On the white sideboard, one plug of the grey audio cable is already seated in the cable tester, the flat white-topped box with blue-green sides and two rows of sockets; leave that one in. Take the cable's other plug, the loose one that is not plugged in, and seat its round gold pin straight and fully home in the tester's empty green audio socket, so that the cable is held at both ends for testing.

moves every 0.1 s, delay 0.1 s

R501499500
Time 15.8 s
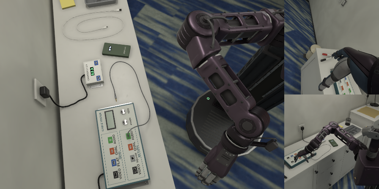C568 R557663258500600500446500416081t513490603i518589604m503590605r489590602l476588586e540613340

Rm500499500
Ri498500500m500484499r500491501l500498501
Ri496500500m500463488r500464495l502480506
R502500500i496500500m501453468r502447473l505455497
Ri497500500m502466463r502458456l506449473
Rr502481463l503469461
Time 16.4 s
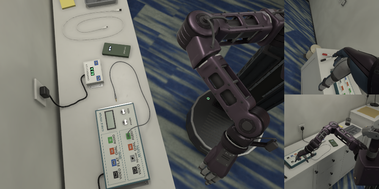C568 R557663258500600500446500416062t513490603i514589604m504540576r491536576l481542582e540613340

Rl502491469
Rm500499495l500500489
Rm500500496r500501496l501500496
Rr500500498
R504501500500501497500
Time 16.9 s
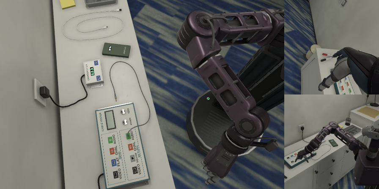C568 R557663258500600500446500416061t513489603i513589604m505537563r491534557l482532552e540613340

R509504499499502492500r500500499
R515507499499503487500
R521509498499505481500
R527510498499507475500e496519501
R531509497499510469500e495524503
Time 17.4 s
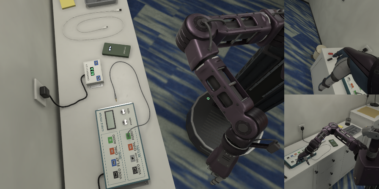C568 R563666258520598498443510419061t513489603i513589604m505537563r492533556l482532551e540616340

R535507496499512463500e496527502
R536502495500515458500e496527505
R535496494501518453500e496531507
R532490493502521449500e497534509
R525484492504524444500e498536512
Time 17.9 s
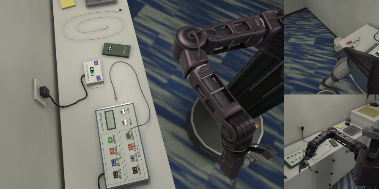C568 R581666255574565486445549433061t513489603i513589604m505537563r492533556l482532551e538628341

R515478491507526440500e500538513
R501472490509529436500e501538518
R485471490511531433500e502537522
R467472491513532430500e504538525
R448477494514532427500e506537528
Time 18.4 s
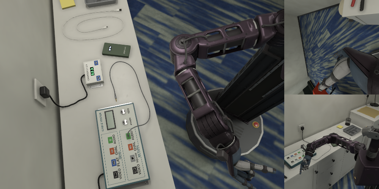C568 R583652249583480447496591459061t513489603i513589604m505537563r492533556l482532551e538645347

R431485499515533425500e508535531
R416497506515533423500e510531534
R407509516514533423500e511527536
R400523527512533421500
R399535540509533422500
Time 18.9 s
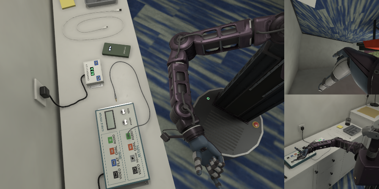C568 R542648250486449415574551457061t513489603i513589604m505537563r492533556l482532551e542660362

R403545551506532423500
R411552561504532426500
R421556569501533427500
R434556575498533431500
R448553577495533435500
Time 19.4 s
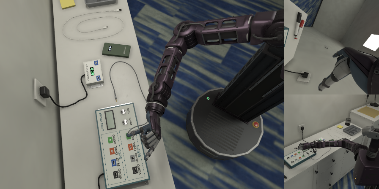C568 R497674279422523442549464420061t513489603i513589604m505537563r492533556l482532551e548666380

R460548576492532439500
R471542574491532443500e511493529
R480535569490531447500e511492526
R488527562489529452500
R494520554489527457500
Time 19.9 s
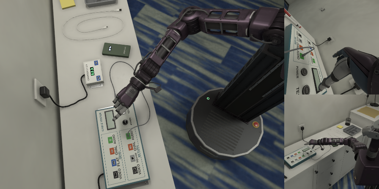C568 R482698317459585468451449429061t513489603i513589604m505537563r492533556l482532551e554661398

R498515547489525462500
R501510540490523465500e505488515
R503505533490521469500e503488512
R504501525491518474500e501486510
R505500520492516478500e501488508
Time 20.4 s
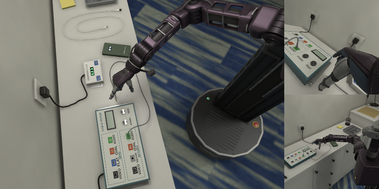C568 R483702336497591460410480462061t513489603i513589604m505537563r492533556l482532551e556656405

R505499515494513482500e501490506
R504498511495510485500e501493504
R503497507496507489500e500495502
R503498504497504493500e499496501
R502499502499502497500
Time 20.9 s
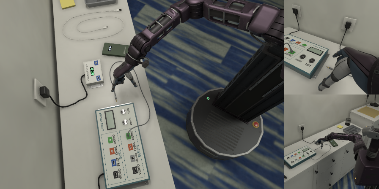C568 R485702341510587452403498477061t513489603i513589604m505537563r492533556l482532551e557653407

hold
hold
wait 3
R502499499
R502499498
hold
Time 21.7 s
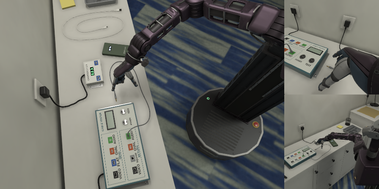C568 R485702341511587451402500479061t513489603i513589604m505537563r492533556l482532551e557652407

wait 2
R501500499t500506501i500494501
R500502499t500510499i500489497
R498505499t500511495i500485490
R497508499t500512489i500487487
R496511499t500511488i500490490
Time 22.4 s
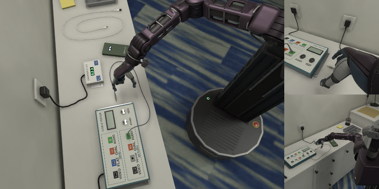C568 R485703341511587451402500478041t513501601i513573598m505537563r492533556l482532551e556652406

R495513499t501512492i501490496
R493514499t501511496i501490499
R492515499t501509498i501489500
R492517498t501510499i501495500
R493518498t500504500i500499500
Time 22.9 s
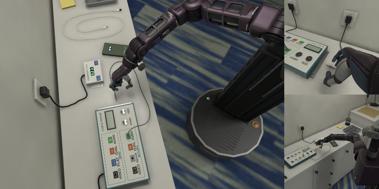C568 R482709341511587451402500478018t514517591i514558592m505537563r492533556l482532551e554653403

R493517499t500504498i502492496m500500499r500501499l500501499
R493516499t500499500i500498500m501500500r500501500
R493515499500501500500t500502500m500500501
R494514498t501507498i501494498m500500499r500500499
R495512499t502518492i503483491m500500497r500500498l500500498
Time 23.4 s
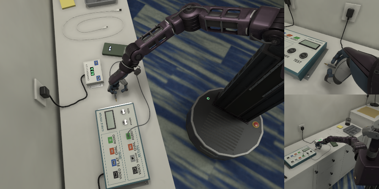C568 R477718340511586451402500479010t514523590i515554591m505537563r492534555l482533550e553662395

R496510499t500500501i499502501m499500500r500499500l500499500
R497507499501500500500i498509504m500500501r500500501
R499505499m500500502l500500501
R500502499
hold
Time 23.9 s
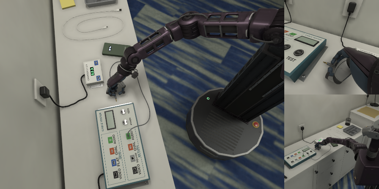C568 R475722340511587451402500479007t515526590i515554591m505537562r492534555l482533550e553665392

Rt500499500
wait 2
R500500500
R499501500
R498503499499500500500
R498504498
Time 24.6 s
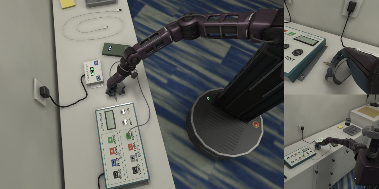C568 R475722340511587451402500479009t514524591i515555592m505536563r492534555l482533550e552666391

R498504498
R499503499
R499503499
R499503499
R502499500
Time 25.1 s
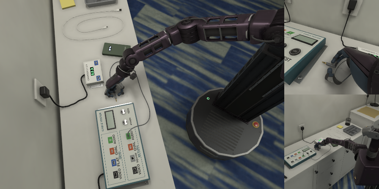C568 R473724340511586451402500479009t515524590i515554591m505536563r492534555l482533550e552668387

hold
hold
hold
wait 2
Rt500505500i500495500
hold
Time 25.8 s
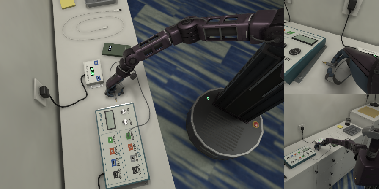C568 R474724340511586451402500479009t515524590i515555592m505536563r492534555l482533550e552668388

R501500499i501495500
Ri501495500
Ri501495500
Rt500502500i501495500
Rt499503500i500495499
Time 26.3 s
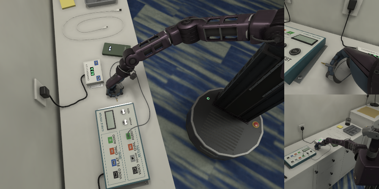C568 R474724340511586451402500479000t515529590i516547592m505536563r492534555l482533550e552668388

R502500499t500501499i500498499
Rt500503498i500497497m500500498r500500499l500500499
Rt500504498i501495497m500500497r500500497l501500498
hold
Rm500500497r500500498l501500498
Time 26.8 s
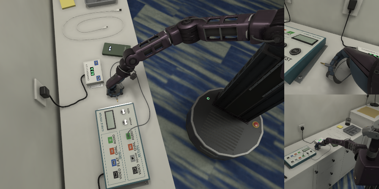C568 R474724340511586451402500479000t515530590i516545592m505537560r492534553l482533548e552668388

Ri501496498r500500498l500500498
Rm500500497r500500498
Ri501495497r500500498l500500498
Rt500503499i500496498m500500497r500500498
Rr500501498l500501498
Rt501504498i501495497m500501498
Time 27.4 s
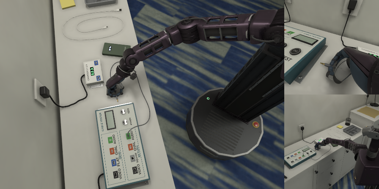C568 R474724339511586451402500479000t515530590i516545592m505537556r492534550l482533545e552668388

Rt500505498r500501499
Rt501506497i502494496m500501499r500501499l500501499
Rt501507497i502493496m500500499
Rt500505498i500494497m500500499r500501498l500501499
Rt500503499i498496498
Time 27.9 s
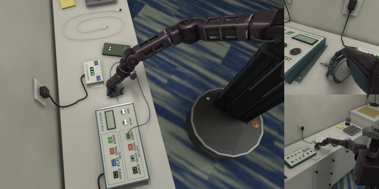C568 R474724340511586451402500479000t515530590i518545592m505538554r492535548l482535543e552668388

Rt500505498i499495497r499500500
Rt500506497i501494496
Rt501507497i502493496
Rt501508496i502492495r500501499
hold
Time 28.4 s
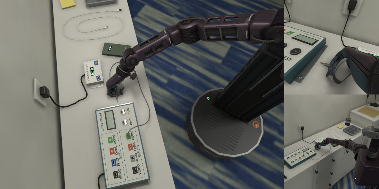C568 R474724339511586451402500479000t515530590i516545592m505538553r491535548l482535543e552668388

hold
R501491497t501509496i499491494
R501483494501499502500t501510495i499490493
R500477490503494506500t502508496i500492494
R500477486506489510500t501505498i500494497m500500499
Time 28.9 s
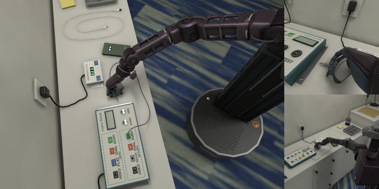C568 R474722339510587451402500479000t514530590i517545592m505538553r491536547l482535543e552666390

R500478483507486513500t501504498i500495497m500500499
R500481481508486514500i501497498m500500501r500500501
R501484481508486514500l501499501
R500486481508486514500
R500487481507486514500
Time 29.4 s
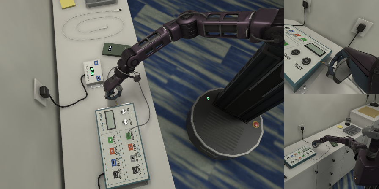C568 R473713332502593463410485459000t515531590i516544591m505538553r491536548l482535543e550662390

R500488480507486514500
R501489480507486514500
R501489480508485514500
R501490480508485514500
R501490480508486514500
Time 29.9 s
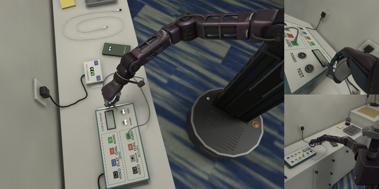C568 R472708323487596473428473437000t515531590i516544591m505538554r491536548l482534544e548662387

R501491480508486514500
R501492480508486514500
R501492480507486513500
R501493480507486513500
R500493480508486514500
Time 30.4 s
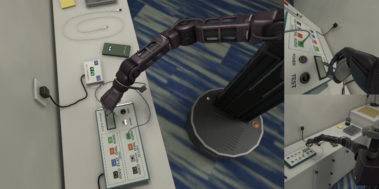C568 R471704314471594481452469418000t515531590i516544591m505538554r491536548l482534544e547663381

R501494480508486514500
R501494480508486514500
R501494480508486514500
R501494480508485514500
R501495481507485514500
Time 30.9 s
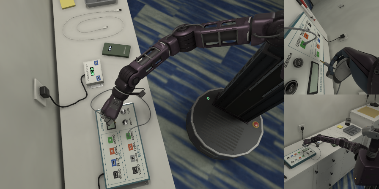C568 R470700303453587485482473405000t515531590i516544591m505538554r491536548l482534544e545664373

R501496481507486514500
R501497481508486514500
R501497481508486514500
R501497481508486514500
R501499482508486514500
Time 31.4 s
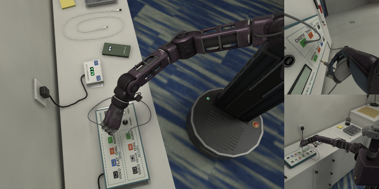C568 R470699295439577482508484402000t515531590i516544591m505538554r491536548l482534544e544665367

R501500483508486513500
R501503485507488511500
R501505487505491509500
R501505491503495506500
hold
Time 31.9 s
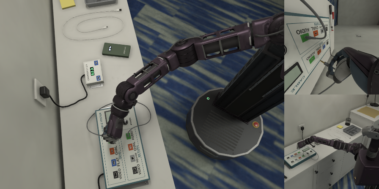C568 R469700287429567477530499405000t515531590i516544591m505538554r491536548l482534544e544665359

R501500499
hold
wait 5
R502499501
hold
hold
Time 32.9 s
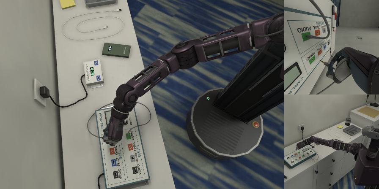C568 R469701286428565477531501405000t515531590i516544591m505538554r491536548l482534544e544665357

hold
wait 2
R501502500499499502500
R501507500498499504500
R500510500497500505500
R500511500498500505500
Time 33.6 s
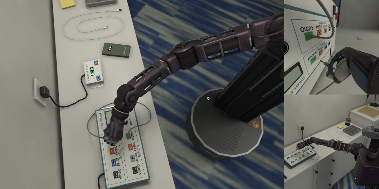C568 R469703286426562475532500405000t515531590i516544591m505538554r491536548l482534544e545668358

R500509500498500505500
R501507500499500504500t501504498i500497499r500499500
R501504500499500503500
hold
hold
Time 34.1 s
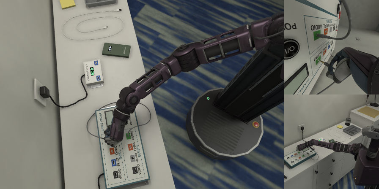C568 R468706286423557474532500405000t515531590i516544592m505538554r492535548l482534544e547670357

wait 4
R501500500
R501501499
R501503498
hold
R500502499
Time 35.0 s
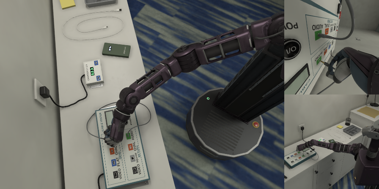C568 R468707286422557473532500405000t515531590i516544592m505538554r492535548l482534544e547670356

R500501499
R502499500
Rt501505497
Ri501496498
Rr500501499
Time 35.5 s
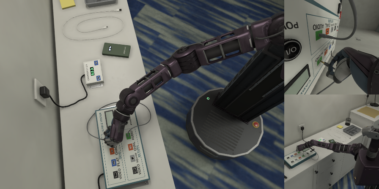C568 R468707286422557474532500405000t515531590i516544592m505538554r492535548l482534544e547670356

Rt501505498
hold
hold
hold
hold
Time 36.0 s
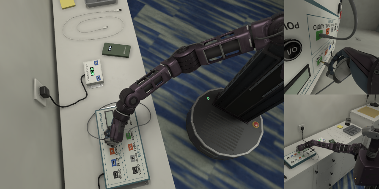C568 R468707286422557474532500405000t515531590i517544592m505538554r492536548l482534544e547670356

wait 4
R501499500
R500499499
hold
hold
R501500500
hold
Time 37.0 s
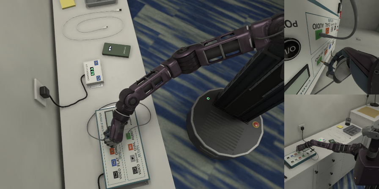C568 R467707285422557473532500405000t515531590i517544592m505538554r492536548l482534544e547670355

R502501500
R501499500
hold
R501497500
hold
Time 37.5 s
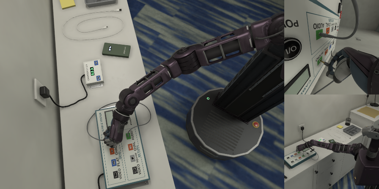C568 R467707285422557473532500405000t515531590i517544592m505538554r492536548l482534544e547670354

hold
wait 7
R502498500
hold
R502498501
hold
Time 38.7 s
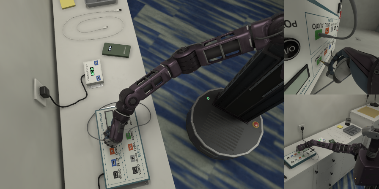C568 R468707285422557473532500405000t515531590i517544592m505538554r492536548l482534544e547670355

R502499501
hold
R502500500
R501500500
hold
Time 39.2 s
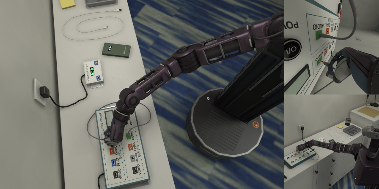C568 R468707286422557474532500405000t515531590i517544592m505538554r492536548l482534544e547670355

R500500499
hold
R501501500
hold
hold
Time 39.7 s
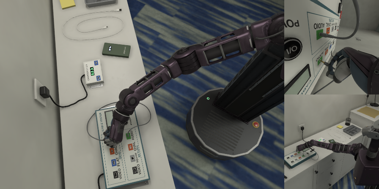C568 R467708285422557474532500405000t515531590i517544592m505538554r492536548l482534544e547670354

R501500500
hold
hold
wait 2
R503499501
R505499501
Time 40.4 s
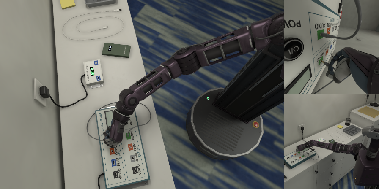C568 R467708285422557474532500405000t515531590i517544592m505538554r492536548l482534544e547670354

R506500502
R507501503
R507501503
R506502502t501506497i500494497
R505503501m500500499l500501499
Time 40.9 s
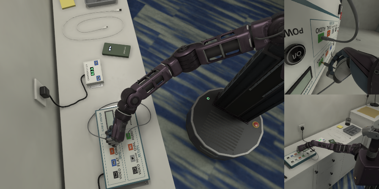C568 R469708286422557474532500405000t515531590i517544592m505538554r492536548l482534544e548671358

R503504501t502508496i502493496
R502503501i502492495
Rt501509495i501491494
Ri499490493
R501501500i502491494
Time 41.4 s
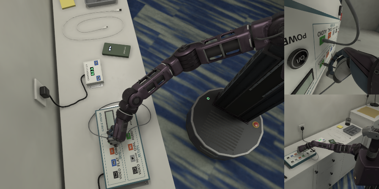C568 R470709287422557473532500405000t515531590i516544592m505538553r492536547l482535543e548672358

Rt502509495
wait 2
Rt502510495i502490494
R501502500
R501503500
R501504499
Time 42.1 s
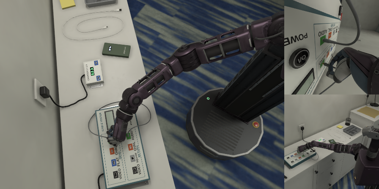C568 R470709287422557473532499405000t515532590i516544592m505538553r492536547l482535543e548672358

R501506500
R501507500
R501508500
R501509500
R500508500
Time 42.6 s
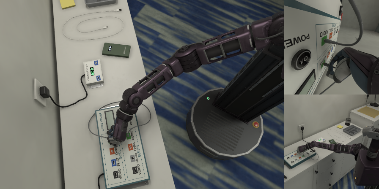C568 R470710287422557473532499405000t515532590i516544592m505538553r492536547l482535543e548673358

R500507500
hold
R500508500
hold
hold
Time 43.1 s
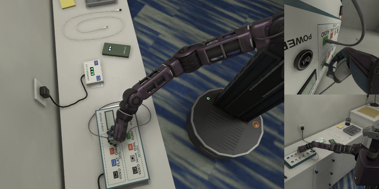C568 R470710287422557473532499405000t515532590i516544592m505538553r492536547l482535543e548673357

hold
R501506500
R501504500
R501502499
R501500499
R501499499
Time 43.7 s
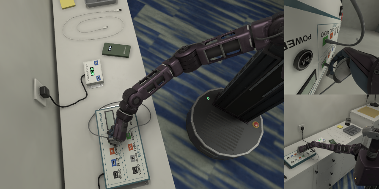C568 R470710287422557473532499405000t515531590i516544592m505538553r492536547l482535543e548673358

R500498499
hold
hold
R501498499
hold
